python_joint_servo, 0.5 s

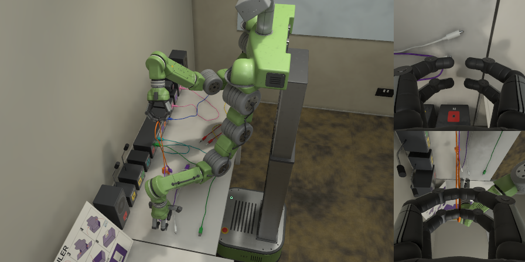R joints -39 22 63 49 143 155 -17, 427 232 1238, -10 49 -86, -99 -15 3, 0, tips 19 -5 131, 18 5 131, -18 7 132, -18 -7 132. L joints 51 6 21 84 124 144 -17, 350 527 924, 0 0 -100, 0 100 0, 14, tips 19 15 130, 18 -15 130, -18 -16 130, -18 15 130. Torso joints 817. Base. Camera -31 1261 2249, 20 -69 -70, -97 -24 -4
right.servo_j([-0.687, 0.385, 1.107, 0.849, 2.501, 2.707, -0.304])
right.gripper.move(0.000)
right.move_thumb(0.019, -0.005, 0.131)
right.move_index(0.018, 0.005, 0.131)
right.move_middle(-0.018, 0.007, 0.132)
right.move_ring(-0.018, -0.007, 0.132)
left.servo_j([0.888, 0.099, 0.368, 1.468, 2.156, 2.508, -0.302])
left.gripper.move(0.014)
left.move_thumb(0.019, 0.015, 0.130)
left.move_index(0.018, -0.015, 0.130)
left.move_middle(-0.018, -0.016, 0.130)
left.move_ring(-0.018, 0.015, 0.130)
torso.move(0.817)
base.move(0.000, 0.000, 0.000)

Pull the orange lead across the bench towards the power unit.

right.servo_j([-0.689, 0.386, 1.224, 0.805, 2.532, 2.656, -0.726])
right.move_thumb(0.019, 0.012, 0.117)
right.move_index(0.018, -0.022, 0.109)
right.move_middle(-0.018, -0.020, 0.110)
right.move_ring(-0.018, 0.020, 0.110)
left.move_index(0.018, -0.016, 0.131)
left.move_middle(-0.018, -0.015, 0.130)
left.move_ring(-0.018, 0.016, 0.131)
